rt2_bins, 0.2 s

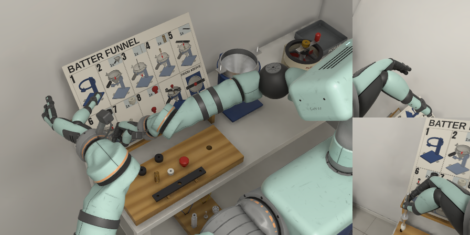R 514 242 202, 2 61 -79, 100 -3 0, 0, tips 13 32 104, 14 46 105, 5 37 54. L 413 350 551, 82 -57 -5, -56 -82 14, 81, tips 13 10 103, 18 -89 104, 3 -89 105. Base. Camera -239 542 1230, 55 -37 -75, -57 -82 -1

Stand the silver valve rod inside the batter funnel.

0 130 107 139 128 128 115 255 128 128 128 128 128 128 128 128 128 128 128 128 128 128 128 0 128 128 128 128 128 128 128 128 128 128 128 128
